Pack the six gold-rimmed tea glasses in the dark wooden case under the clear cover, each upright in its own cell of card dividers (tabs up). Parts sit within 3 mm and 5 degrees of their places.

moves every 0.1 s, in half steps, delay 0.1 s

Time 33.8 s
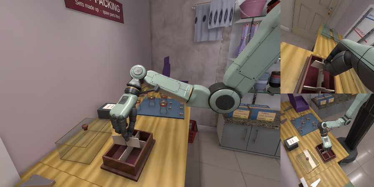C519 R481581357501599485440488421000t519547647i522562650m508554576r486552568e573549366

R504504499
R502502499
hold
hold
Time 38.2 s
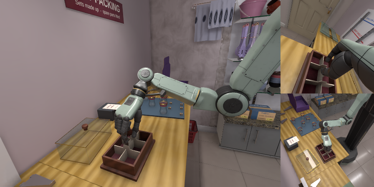C519 R483583363491599488439486422018t520530649i520582650m508553589r487549580e580552366

R505494606505514496500t500489500i499511500
R505494606503514495500t500491500i500508500
R505494606503516495500i500505500
R505494606505516496500
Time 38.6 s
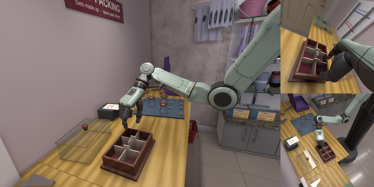C519 R484581387493599491430489430038t519517649i519595650m508553589r487549580e577549374

R504494604505516496500
R504494604505516496500
R506494605505514496500
R506494605505514496500
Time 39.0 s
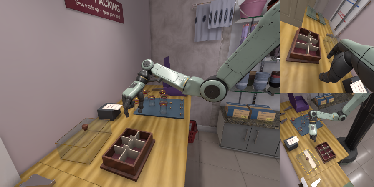C519 R485580410495600494421492439041t519515649i519597650m508553589r487549580e574545384

R504494604505516496500
R504494604503516498500
R505494606503516498500
R504496604505516496500
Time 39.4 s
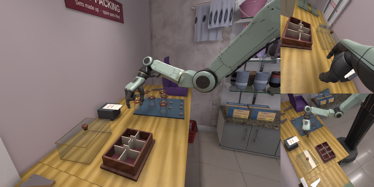C519 R486579433497600496415495448041t519515649i519597650m508553589r487549580e571537396

R504496602506514498500
R505498596506514498500
R504498586505514496500
R502498560503510498500
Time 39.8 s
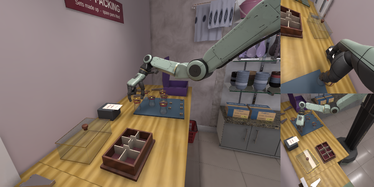C519 R487579456499600499409499458041t519515649i519597650m508553589r487549580e568527409

R500500536
R500500516503502500500
hold
hold
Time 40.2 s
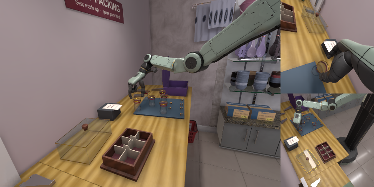C519 R488578466500600500407500462041t519515649i519597650m508553589r487549580e567520415

hold
R497512500
R497522500
R497532500
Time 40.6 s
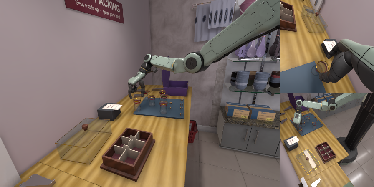C519 R488579466500600500407500462041t519515649i519597650m508553589r487549580e567520414

R499538498t500504500i500498500
R499532498t500507500i500495500
R500520500i500495500
Rt500504500i500495500
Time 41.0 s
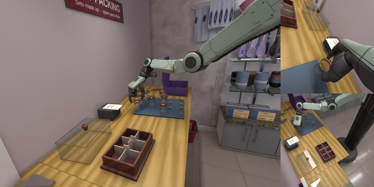C519 R487587466501600500407501462036t519518649i519595650m508553589r487549580e566520415

R500502500t500498500i500495500
Ri500495500
Ri500495500
Ri500495500
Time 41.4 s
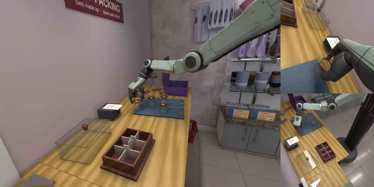C519 R487588466500600500407500462032t519519649i519589650m508553589r487549580e566519415

Ri500495500
Rt500505499
R500496500t501510499i501494499m500500497r500500497
R499482498t501514498i502490497m500499496r500500496
R498464494m500500496
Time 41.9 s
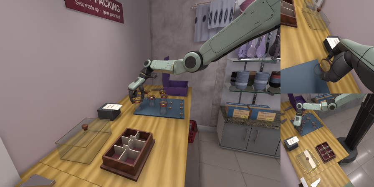C519 R487588466500600500407500462031t519520649i519586650m508553589r487549579e566519415

R498444481t501514498i502488497m500500496r500500497
R498432466i501488498m500500496r500500497
R493432447m500500496r500500497
R490442429t501513499m500500496r500501497
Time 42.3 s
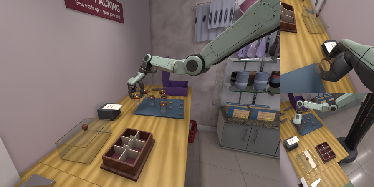C519 R487577462500600501407500462029t519521648i520585650m508552583r487549574e567524411

R489456415
R484470403i502487498m500500496r500501497
R484484396
R487492393m500501498r500501497
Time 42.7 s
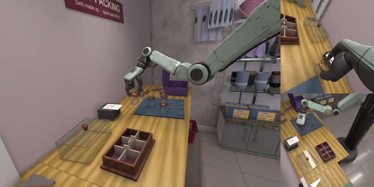C519 R484567444500600501407500462029t519521649i520586650m508552578r487550571e568533400

R487496393
R484496393
R485496394
R485496394
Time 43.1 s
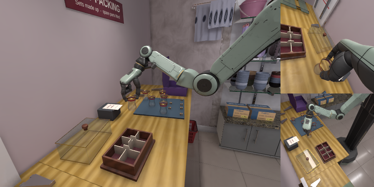C519 R481565420500600501407501462029t519521649i520586650m508553576r487551568e570541387

R485496394
R485494394498502501500
R485494394
R486496396
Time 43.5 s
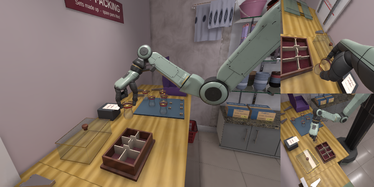C519 R478565397500600501407500463029t519521649i520586650m508553576r487551568e571546376

R487496400
R488496407
R490494429
R494496454
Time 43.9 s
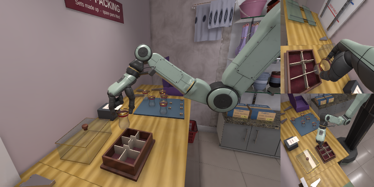C519 R475564375500600501407500463029t519521649i520586650m508553576r487551568e572548366

R497498477
R499498493
hold
hold
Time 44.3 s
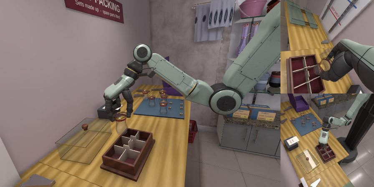C519 R474564368500600501407500463029t519521649i520585650m508553576r487551568e572549363

R502512499499500498500
R502526499
R502542499
R500556500
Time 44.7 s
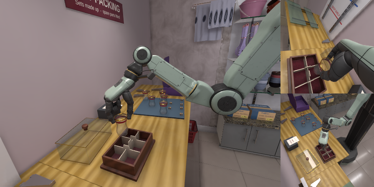C519 R474567368501600500407501463029t519521649i520585650m508553576r487551568e573549363

R500564500
R501564502
R501552502
R502540499
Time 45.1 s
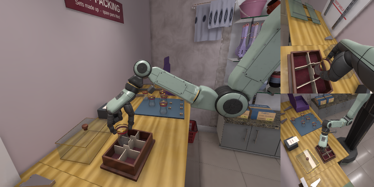C519 R474580368501600500407501463029t519521649i520585650m508553576r487551568e578551362

R500524500
R500516500t502510498i501491498r500501500
R500508500t500503500i500497500
Rt500499500i500501500r500499500
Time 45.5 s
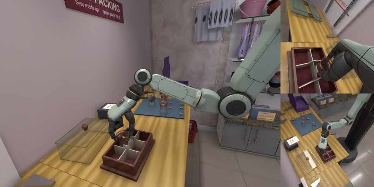C519 R474587368501600500407500463029t519521649i520586650m508553576r487551568e580552361

Rr500499500
Rt500499500i500501500
hold
Rt500498500i500502500
R503498500t500495500i500506500m500500502r500500502
R503494500t500493500i500510500m500499507r500499506
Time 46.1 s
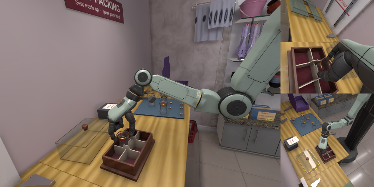C519 R474587368500600500407500463033t519519649i520588650m508553576r487550568e580552361

R501494502t500496500m500498509r500499506
Rt500500499m499499508r500499507
Rm499500506r500499506
Rt500501500
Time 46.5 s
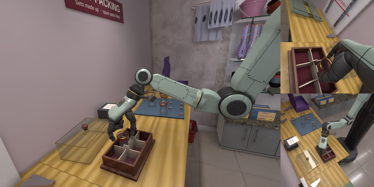C519 R474587368500600500407500463042t519513649i520598650m508552586r487549575e580552361

R500498500m500501502r500500502
R500484500r500500501
R502470503
R514460517500504500500
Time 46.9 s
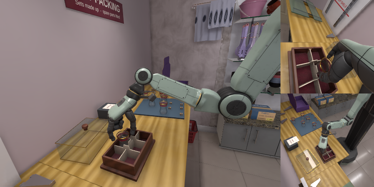C519 R474585368501600500407500463042t519514649i520598650m508552589r487549579e579552361

R526456536500508500500
R542472559500512500500
R555492576499514498500
R561502584499514498500
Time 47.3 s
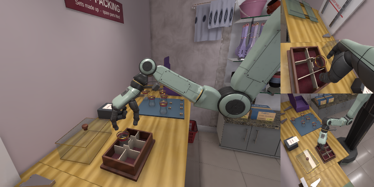C519 R480577376500600500405500469042t519514649i520598650m508553589r487548579e582553363

R561502584502514499500
R561504584502516499500
R561502584502516499500
R561502584502516499500
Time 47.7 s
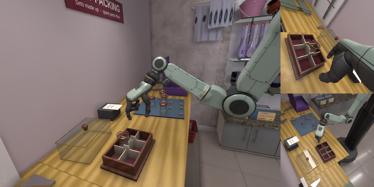C519 R493577394500600500402500480042t519514649i520598650m508553589r487548579e590555366

R560502585502516499500
R559502584500516497500
R560502582500514497500
R560502582502514499500
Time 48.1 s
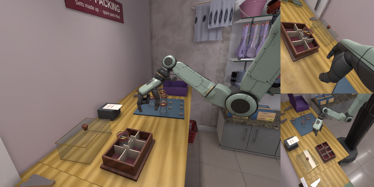C519 R507578413500600499400500492042t519514649i520598650m508553589r487548579e595556369

R561502584502516499500
R560502582500516500500
R557502582500516500500
R554502577502514499500
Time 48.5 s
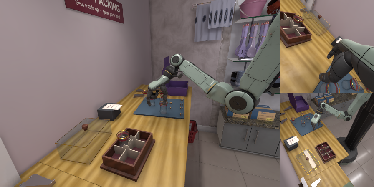C519 R520578431500600499400500503042t519514649i520598650m508553589r487548579e599556374

R548500567502512499500
R534500547502508499500
R521500527500506497500
R509500511
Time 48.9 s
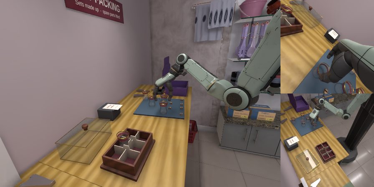C519 R530578446499600499401499512042t519514649i520598650m508553589r487548579e601555379

hold
hold
hold
R498510501503500500500
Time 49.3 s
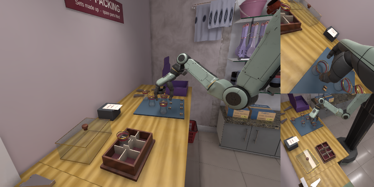C519 R532578447500600499401501514042t519514649i520598650m508553589r487548579e601554379

R498520501
R497532500
R497536500t500501500i500499500
R500530500t500505500i500496500
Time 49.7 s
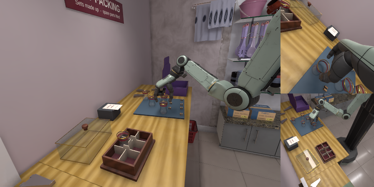C519 R531583447500600500401500514042t519514649i520598650m508553589r487548579e601555378

R500520500
Rt500504500i500495500
R500502500t500504500i500495500
Rt500504500i500494500
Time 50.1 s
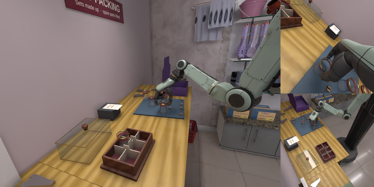C519 R531587447500600500401500514035t519519649i520594650m508553589r487548579e602555377

Rt500504500i499494500
Rt500504500i500494500
Rt500501500i500497500
Rt501505499i501494499m500500499r500500499
R500496500t501510498i501490498m500500496r500500496
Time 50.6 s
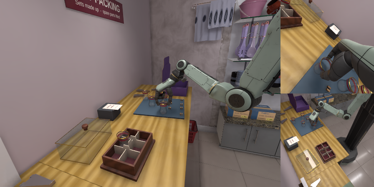C519 R531587448500600500401500514029t519522649i520588651m508552589r487548579e602555377

R500482500t501512498i501488497
R498462497501498502500t501513498i502487497m500500496r500500496
R490440485501496502500m500500496r500500497
R485424468500492500500m500500496r500500497
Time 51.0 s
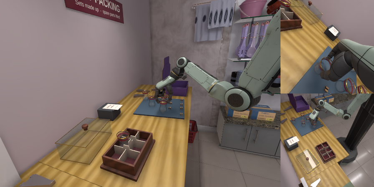C519 R531582447500600501401500513027t519523649i520587650m508553584r487549574e602555377

R475424449499488498500i501488498m500500496r500501497
R465438430499484498500
R457460417500484500500m500500497r500501497
R454478409498484501500m500500497r500501497
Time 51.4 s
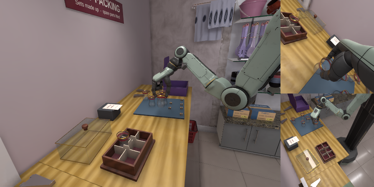C519 R524567434500600501400500503027t519523649i520587650m508553580r487550571e598554378

R453490405497484500500
R453494405497484500500m500501498r500501498
R453496405498484501500
R453496405498484501500
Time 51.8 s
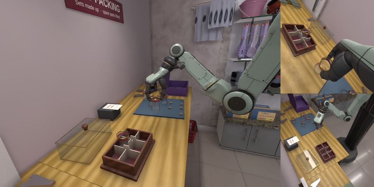C519 R514565414500600501400500491028t519523649i520587650m508553576r487551568e595555372

R454496406498486501500
R454496406498486501500
R453496405498484501500
R451494406498484501500
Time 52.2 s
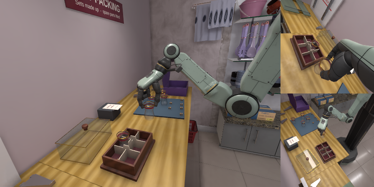C519 R504565393500600501402500480028t519523649i520587650m508554576r487551567e593556366

R452494408500484500500
R454494409498486501500
R457496414498486501500
R464496426498488501500
